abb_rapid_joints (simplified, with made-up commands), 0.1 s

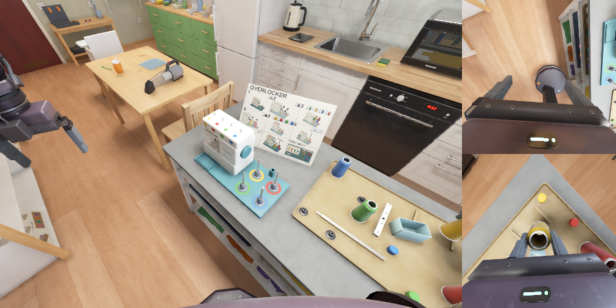R joints 82 90 -110 54 -59 3 -30, 281 -789 135, 0 -26 -97, -100 3 -1, 45. L joints -24 138 20 97 -73 42 138, 466 382 397, -4 0 -100, 29 -96 -1, 110. Torso joints 821. Base. Head -6 48. Camera 133 -10 730, 66 -6 -75, -10 -100 0
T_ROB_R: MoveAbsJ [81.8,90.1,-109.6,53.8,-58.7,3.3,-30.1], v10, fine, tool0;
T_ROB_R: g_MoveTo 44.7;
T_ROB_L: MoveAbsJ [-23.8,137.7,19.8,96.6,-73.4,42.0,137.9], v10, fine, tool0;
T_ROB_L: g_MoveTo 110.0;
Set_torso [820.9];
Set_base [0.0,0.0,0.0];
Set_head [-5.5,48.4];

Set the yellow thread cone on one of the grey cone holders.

T_ROB_R: MoveAbsJ [87.4,93.8,-101.8,58.4,-68.7,-4.4,-35.1], v400, fine, tool0;
T_ROB_R: g_MoveTo 34.8;
T_ROB_L: MoveAbsJ [-24.0,137.8,19.9,96.4,-73.3,42.0,137.9], v10, fine, tool0;
